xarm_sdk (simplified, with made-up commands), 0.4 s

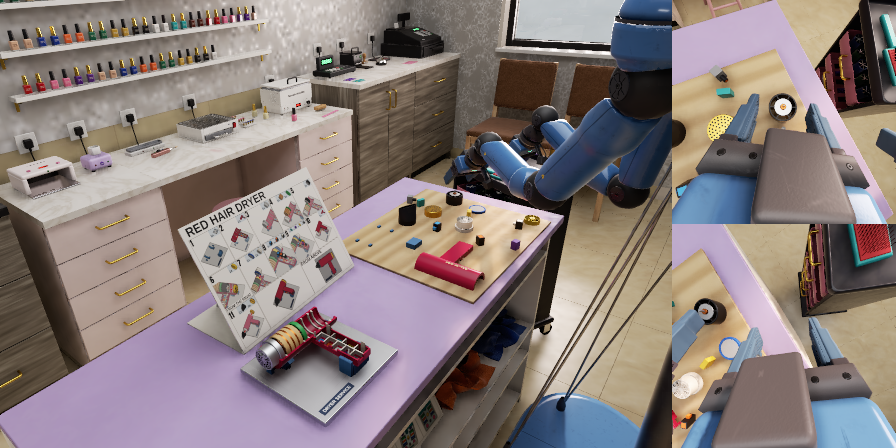R 501 -386 120, 46 -19 -87, -38 -93 0, 68. L 613 -245 107, 57 -40 -72, -58 -82 -1, 68. Base. Camera -43 1165 730, 57 -68 -46, -78 -63 -4
right.set_servo_cartesian([500.9, -386.3, 119.5, 179.9, -30.0, -22.0])
right.set_gripper_position(612)
left.set_servo_cartesian([613.1, -245.2, 107.1, -179.6, -44.2, -35.5])
left.set_gripper_position(613)
base.move(0.0, 0.0, 0.0)

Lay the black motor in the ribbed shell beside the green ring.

right.set_servo_cartesian([500.9, -386.1, 119.6, 179.9, -30.0, -22.0])
left.set_servo_cartesian([613.1, -252.1, 89.8, -180.1, -45.2, -34.8])
